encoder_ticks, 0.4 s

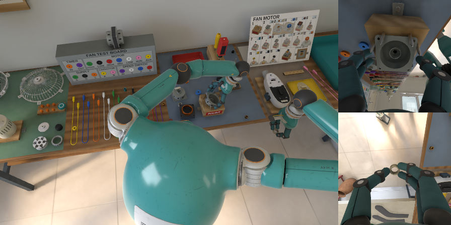R joints 85 110 -62 134 108 -83 17, 318 -345 202, 0 0 -100, 87 49 0, 16, tips 0 -19 145, 12 14 146, -12 14 146. L joints 107 6 -85 46 -83 105 -88, 472 -40 90, -21 37 -91, -86 -51 -1, 96, tips 0 57 146, 12 -57 147, -12 -57 147. Torso joints 454. Base. Camera -253 -65 1068, 49 19 -85, 35 -94 -1
3014,3297,1348,3577,3278,1099,2245,16,0,-19,145,12,14,146,-12,14,146,3268,2114,1083,2573,1102,3246,1051,96,0,57,146,12,-57,147,-12,-57,147,454,0,0,2048

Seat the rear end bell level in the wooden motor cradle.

3014,3297,1347,3577,3278,1099,2245,12,0,-16,144,12,13,145,-12,13,146,3264,2116,1082,2578,1100,3243,1053,88,0,53,146,12,-51,147,-12,-52,147,454,0,0,2048
